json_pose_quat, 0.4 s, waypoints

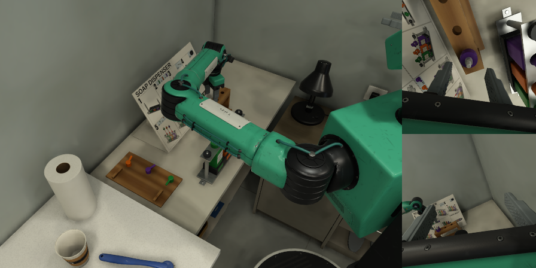R 499 -387 531, 89 46 -7, 43 -87 -22, 110. L 712 186 196, 0 1 -100, -100 -10 0, 53. Base. Camera -261 656 1136, 62 -27 -74, -39 -92 1
{"right": {"position": [0.499, -0.387, 0.531], "rotation": [0.232, -0.726, -0.094, -0.641], "gripper": 0.110}, "left": {"position": [0.712, 0.186, 0.196], "rotation": [0.004, -0.741, 0.672, 0.003], "gripper": 0.053}, "base": [0.000, 0.000, 0.000]}

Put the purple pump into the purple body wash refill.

{"right": {"rotation": [0.232, -0.725, -0.094, -0.641]}, "left": {"position": [0.713, 0.185, 0.142], "rotation": [0.001, -0.741, 0.672, -0.001]}}
